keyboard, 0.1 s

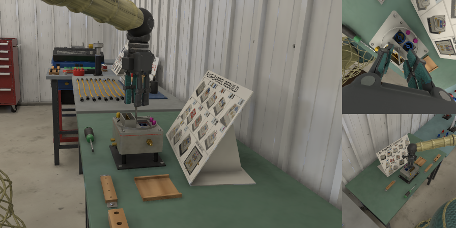R -96 222 1004, 0 100 -1, 71 0 -71, 36. Base. Camera 413, 1 26 97, 100 -6 0

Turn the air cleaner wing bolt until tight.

> s1 q6 x36
